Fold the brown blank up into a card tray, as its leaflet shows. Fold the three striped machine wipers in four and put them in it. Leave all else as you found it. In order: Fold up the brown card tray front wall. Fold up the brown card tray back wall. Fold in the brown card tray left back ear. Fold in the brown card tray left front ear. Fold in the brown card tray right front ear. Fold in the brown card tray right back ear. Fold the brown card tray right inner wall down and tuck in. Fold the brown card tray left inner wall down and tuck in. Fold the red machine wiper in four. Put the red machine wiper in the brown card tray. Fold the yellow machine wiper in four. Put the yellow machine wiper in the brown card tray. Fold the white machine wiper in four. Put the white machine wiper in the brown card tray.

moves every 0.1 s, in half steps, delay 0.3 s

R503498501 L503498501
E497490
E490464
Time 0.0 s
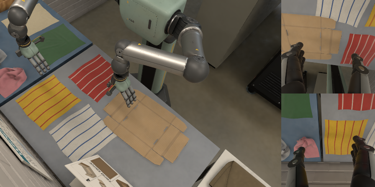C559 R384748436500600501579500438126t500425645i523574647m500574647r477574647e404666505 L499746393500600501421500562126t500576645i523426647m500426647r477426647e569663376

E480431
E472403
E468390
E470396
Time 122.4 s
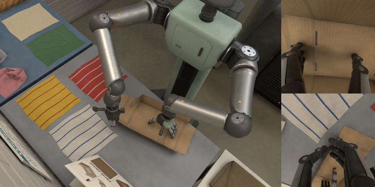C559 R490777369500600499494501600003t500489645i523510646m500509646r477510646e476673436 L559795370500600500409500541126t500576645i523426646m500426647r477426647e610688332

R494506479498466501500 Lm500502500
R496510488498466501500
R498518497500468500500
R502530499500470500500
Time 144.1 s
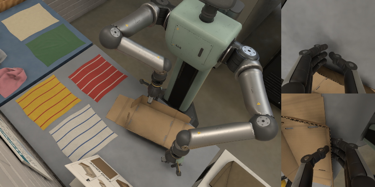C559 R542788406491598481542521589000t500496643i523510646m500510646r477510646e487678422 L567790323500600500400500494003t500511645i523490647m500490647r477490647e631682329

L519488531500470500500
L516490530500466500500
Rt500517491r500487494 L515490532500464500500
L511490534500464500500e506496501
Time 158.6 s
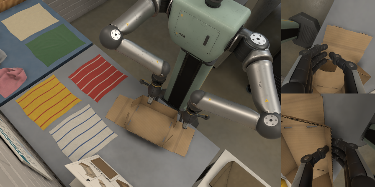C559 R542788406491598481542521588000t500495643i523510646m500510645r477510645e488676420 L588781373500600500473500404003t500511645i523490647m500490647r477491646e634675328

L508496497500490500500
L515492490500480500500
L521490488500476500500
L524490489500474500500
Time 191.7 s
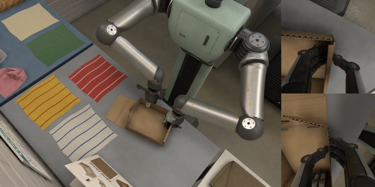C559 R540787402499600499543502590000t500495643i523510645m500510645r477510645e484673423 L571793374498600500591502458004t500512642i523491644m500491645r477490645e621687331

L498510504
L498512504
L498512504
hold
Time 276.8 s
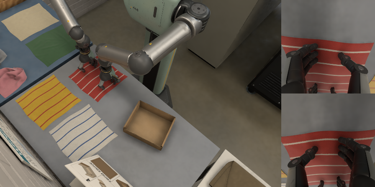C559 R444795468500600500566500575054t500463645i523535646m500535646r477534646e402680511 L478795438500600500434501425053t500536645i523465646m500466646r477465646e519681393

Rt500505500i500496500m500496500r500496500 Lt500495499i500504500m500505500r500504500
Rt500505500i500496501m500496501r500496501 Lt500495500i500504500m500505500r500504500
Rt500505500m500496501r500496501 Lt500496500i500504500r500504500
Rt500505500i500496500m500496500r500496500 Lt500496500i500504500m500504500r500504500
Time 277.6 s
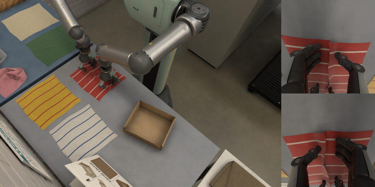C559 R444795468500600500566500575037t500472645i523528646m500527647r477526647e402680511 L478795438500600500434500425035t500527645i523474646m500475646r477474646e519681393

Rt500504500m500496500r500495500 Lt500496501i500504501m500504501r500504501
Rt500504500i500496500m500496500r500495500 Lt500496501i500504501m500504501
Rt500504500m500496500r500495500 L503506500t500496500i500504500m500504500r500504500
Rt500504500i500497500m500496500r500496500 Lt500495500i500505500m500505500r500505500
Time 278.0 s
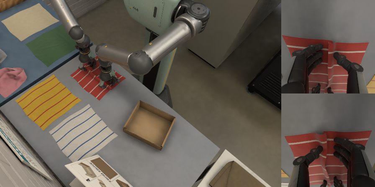C559 R444795468500600500566500575028t500477645i523523646m500522646r477521646e402680511 L478795438500600500434500425026t500523645i523478646m500479646r477478646e519681393

Rt500504501i500497501m500496501r500496501 L504504499t500495500i500505500m500505500r500505500
Rt500504501i500497501m500496501r500496501 Lt500495500i500504500m500505500
Rt500504500i500497500m500496500r500495500 Lt500495500i500505500m500505500r500504500
Rt500505500i500496500m500495500r500494500 Lt500495500i500505500m500505500r500504500
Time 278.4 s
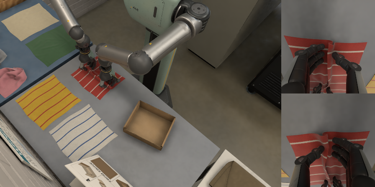C559 R444795468500600500566500575019t500481644i523520646m500518646r477516646e402680511 L478795438500600500434500425018t500519645i523483646m500483646r477482646e519681393

Rt500505500i500496500m500495500r500494500 L502506499t500495500m500505500r500504500
Rt500505500i500496501m500495500r500495500 Lt500495500i500504500m500505500r500504500
Rt500505500i500496501m500495500r500494500 L503504500t500495500i500505500m500505500r500504500
Rt500500499i500495500m500494499r500494499 Lt500500499m500500499r500504500
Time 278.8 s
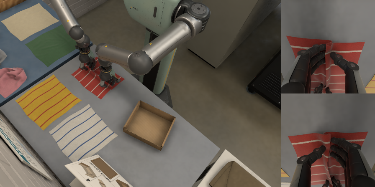C559 R444795468500600499566500575011t500485645i523516646m500513646r477511647e402680512 L478795438500600500434500425007t500513645i523488646m500489647r477487646e519681393

Rt500500499i500494499m500499499r500494499 Lt500501500i500505500m500499500r500504500
Ri500494499r500495499 Li500505500r500505500
Ri500495500 Li500505500
Ri500496500 Li500504500r500505500
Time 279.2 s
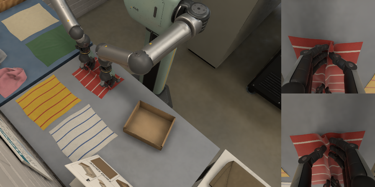C559 R444794468500600499566501575007t500487646i523511647m500511647r477505647e402680512 L478795438500600500434500425002t500511645i523493647m500491647r477491646e519681393

Rt500500501i500496500r500498500 Lr500505500
Ri500496500 Lt500499500i500501500m500501500r500501500
Ri500496500 Lt500492497i500503498m500504498r500503498
Rt500503499i500499500m500499500r500498499 Lt500486494i500506497m500507497r500505497
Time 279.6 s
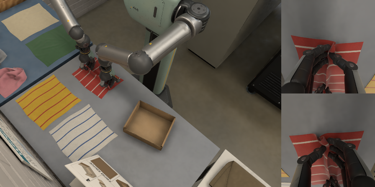C559 R444795468500600499566500575008t500486645i523506646m500511646r477502647e402680511 L478795438500600500434500425004t500512645i523498647m500491647r477495647e519681393

Rt500509496i500497498m500495498r500495497 L503504498500500500500t500483492i500508496m500508497r500507496
Rt500515493i500494497m500492497r500492496 Lt500485493
Rt500515493i500494497r500492496
hold
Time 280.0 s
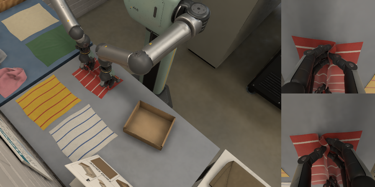C559 R444795467500600499566501575007t500487645i523502646m500511646r477501647e402680512 L478795438500600500434500425000t500510644i523500646m500492646r477498646e519681393

L506504501500500500500
Rt500511495
hold
hold
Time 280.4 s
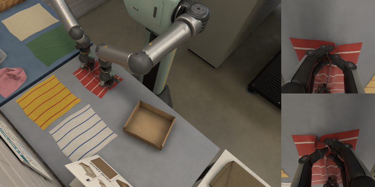C559 R444795467500600499566500575001t500491643i523498644m500510646r477499646e402680511 L478795438500600500434500425000t500509644i523505643m500491646r477500644e519681393

R501498502 L506496498
R502488503 L507488499
R502476503501500502500m500492497 L506478501m500509497
R502468503 L504468502
R504464505t500510495 L507462502
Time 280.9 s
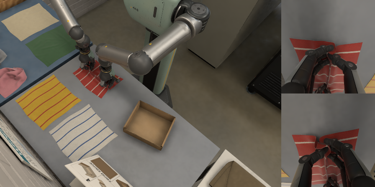C559 R444795468500600500566500575001t500492643i523498644m500510646r477498645e402680511 L478794438500600500434500425000t500508644i523506643m500491646r477500644e520681393

R505458506 L509460505
R507454505m500491497 L508456504
R508454507 L508454504
R507452509 L509452505
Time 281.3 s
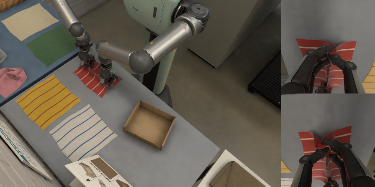C559 R445789468500600500566500575000t500493643i523497643m500511646r477498645e402677513 L478788438500600500434500425000t500508644i523506643m500491646r477500644e520677392

R507452509 L511452507
R510452510 L512452509
R510452510503500500500e499466506 L513454510
R510454510 L513454510
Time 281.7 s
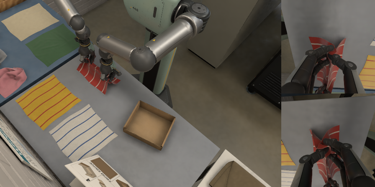C559 R446779469500600500566500575000t500493643i523497643m500511647r477498645e401672515 L479779440500600500434500425000t500508644i523506643m500491646r477500644e521671391

R511456511 L513456510500500500500
R511460511 L513460510e504468502
R510464513 L513464510e502462506
R509470511 L512470509e504458505
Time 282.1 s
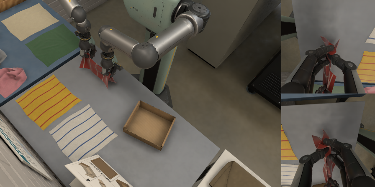C559 R448769471500600500566500575000t500493643i523496643m500511647r477498645e402665517 L481769442500600500434500425000t500508644i523506643m500491647r477500644e523665390

R509474508 L511476507e502466506
R508484507 L508484504e502476503
R504492505 L506492501500500500500
L504498499
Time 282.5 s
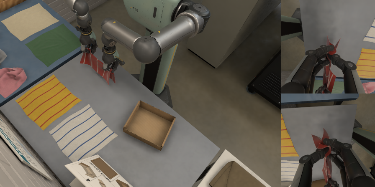C559 R449762473500600500566500575000t500493643i523496643m500511647r477498645e402661519 L483762444499600500434500425000t500508644i523506643m500491647r477500644e523657391

hold
hold
hold
hold
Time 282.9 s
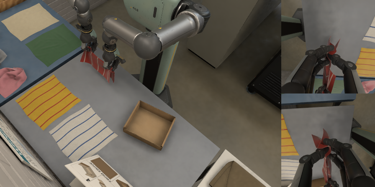C559 R450759474500600501566500575000t500493643i523496643m500511647r477498645e402660520 L484759444499600500434500425000t500508644i523506643m500491647r477500644e523654392

hold
hold
hold
hold
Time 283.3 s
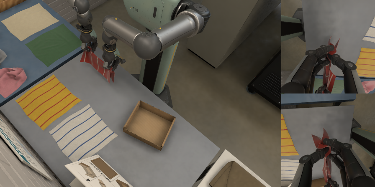C559 R450759474500600501566500575000t500493643i523496643m500511647r477498645e402660520 L484759444499600500434500425000t500508644i523506643m500491647r477500644e523654392

hold
hold
hold
hold
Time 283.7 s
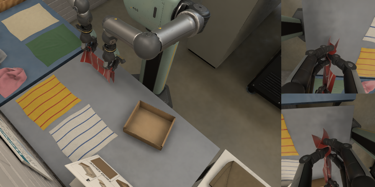C559 R450759474500600501566500575000t500493643i523496643m500511647r477498645e402660520 L484759444500600500434500425000t500508644i523506643m500491647r477500644e523654392

R502500499 L503500498
R495500494 L498500491
R489498486 L490500485
R484498480 L485500478
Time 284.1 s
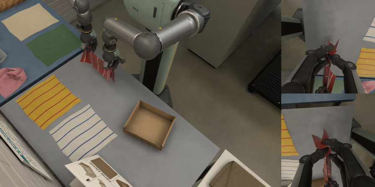C559 R450759474500600501566500575000t500493643i523496643m500511647r477498645e402660520 L484759444499600500434500425000t500508644i523506643m500491647r477500644e523654392

R481500476 L483500475
R479500473 L479500473
R476500470 L476500470
R474498467 L475500469
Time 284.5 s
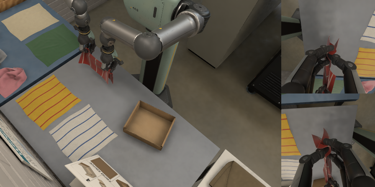C559 R447759471500600501566500575000t500493643i523496643m500511647r477498645e402660519 L481759441500600500433500425000t500508644i523506643m500491647r477500644e524654391

R473498465e501492489 L473500465
R472498464 L472500464
R469498461498500501500 L470498462
R469500461 L467498462
